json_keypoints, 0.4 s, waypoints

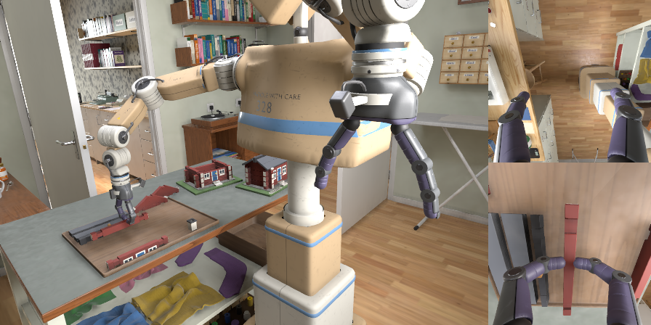R 366 -481 47, 1 0 -100, 2 100 0, 11, tips 0 -14 129, 0 13 130. L 409 391 398, 0 0 -100, 0 -100 0, 126, tips 0 75 146, 0 -74 147. Base. Camera 809 570 575, -67 -68 -30, -70 71 -5
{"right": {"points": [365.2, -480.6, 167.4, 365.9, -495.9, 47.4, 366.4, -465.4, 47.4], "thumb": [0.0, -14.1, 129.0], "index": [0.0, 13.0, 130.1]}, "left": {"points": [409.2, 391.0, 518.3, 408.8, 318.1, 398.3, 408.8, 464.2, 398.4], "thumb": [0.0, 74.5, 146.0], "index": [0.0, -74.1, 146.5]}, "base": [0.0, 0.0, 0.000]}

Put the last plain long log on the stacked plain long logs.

{"right": {"points": [220.3, -540.4, 205.4, 220.0, -550.2, 85.4, 221.0, -530.2, 85.4], "thumb": [0.0, -3.4, 122.3], "index": [0.0, -4.4, 119.0]}, "left": {"points": [408.7, 390.7, 518.5, 408.3, 317.9, 398.4, 408.3, 464.0, 398.6]}, "base": [-0.1, 0.0, 0.000]}
